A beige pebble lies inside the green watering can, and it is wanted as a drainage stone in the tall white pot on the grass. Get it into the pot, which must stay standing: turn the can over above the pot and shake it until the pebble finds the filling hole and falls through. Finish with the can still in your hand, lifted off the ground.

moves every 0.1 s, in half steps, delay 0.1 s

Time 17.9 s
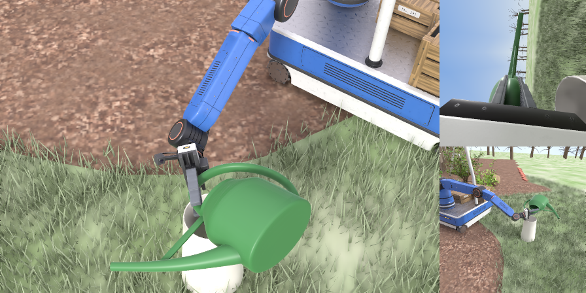C549 R491799457513481403518597483026

R482502519491500489500
R489486512491500492500
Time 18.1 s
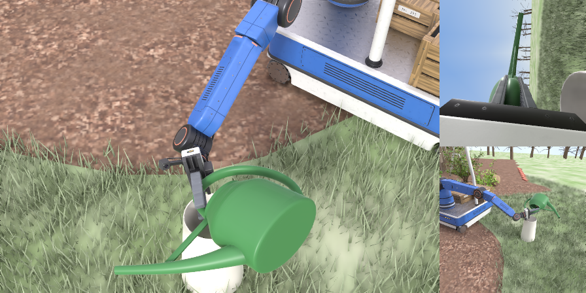C549 R492799456512478403521596481026

R517474485491500492500
R509476494490502490500
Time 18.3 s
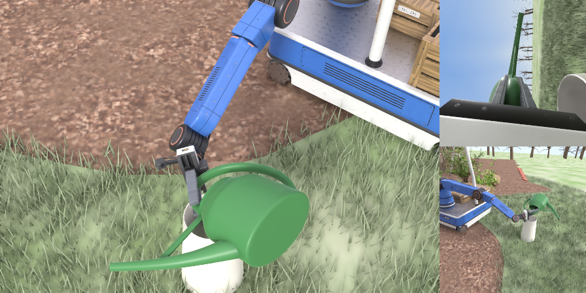C549 R491798458512475404523595478026

R482488519489500488500
R488480514486500485500
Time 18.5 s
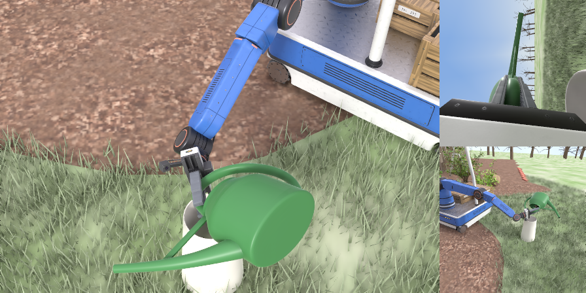C549 R492796457511472404525594476026

R515462489484500484500
R509466494484500484500
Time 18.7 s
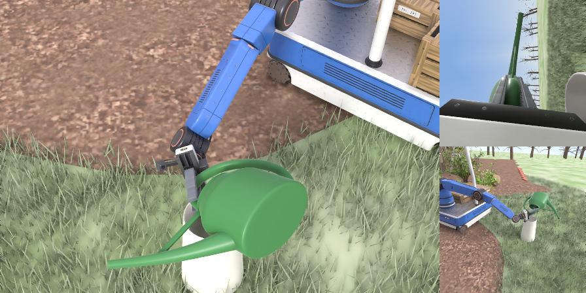C549 R490795458509467406531591471026

R482478519486500485500
R488476514487500486500
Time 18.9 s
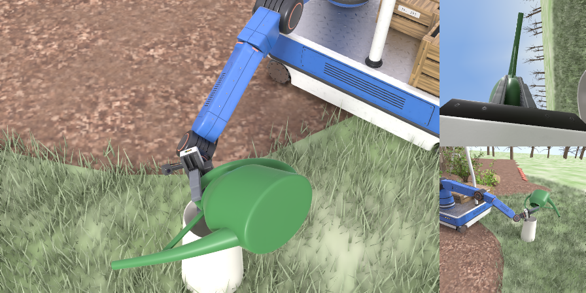C549 R490792458507462408536587467026

R515458489486500488500
R509468494486500488500
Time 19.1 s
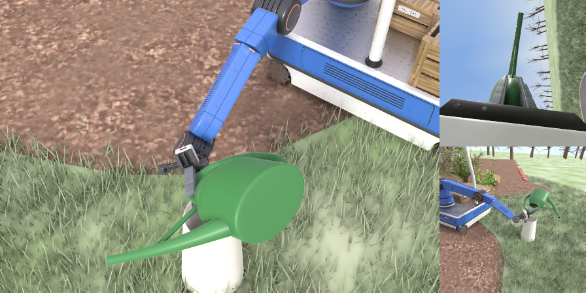C549 R489790459506458409539584463026

R483488517488500489500
R492480512488500489500
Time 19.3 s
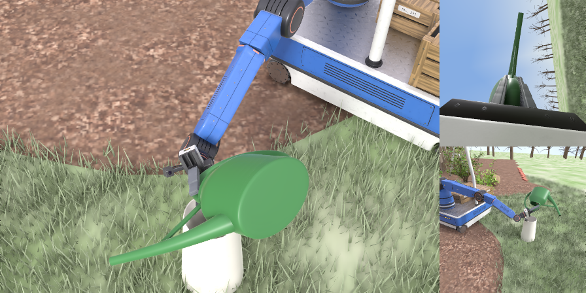C549 R489788459504454411542581460026

R514458490489500488500
R511472495489500488500
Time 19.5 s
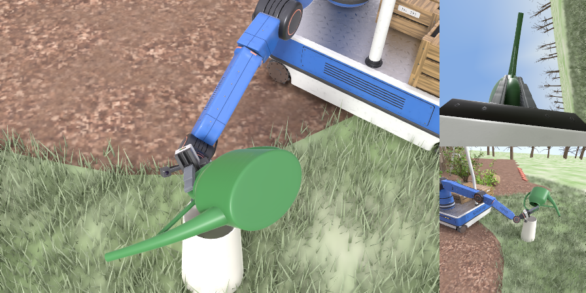C549 R488787460503452413544579458026

R487496515488500489500
R487502515488500489500
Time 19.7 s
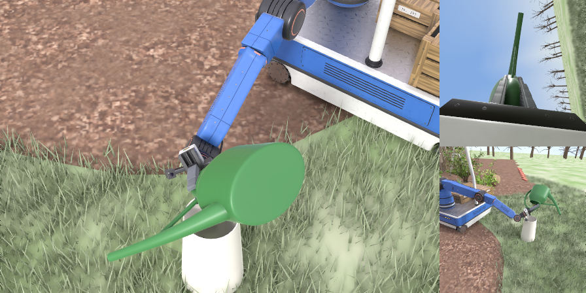C549 R489783459500449414547576455026

R506478499488500489500
hold
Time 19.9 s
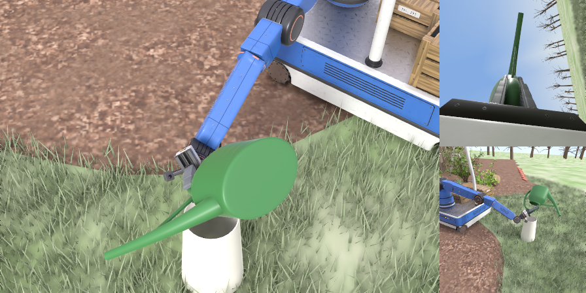C549 R487785461498445417551571452026

R508484498
R502494504498500499500
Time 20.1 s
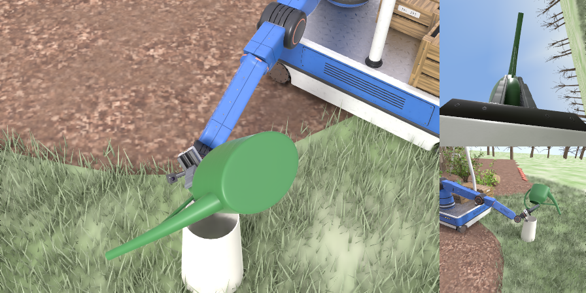C549 R488783460497443418552570450026

hold
R502494501
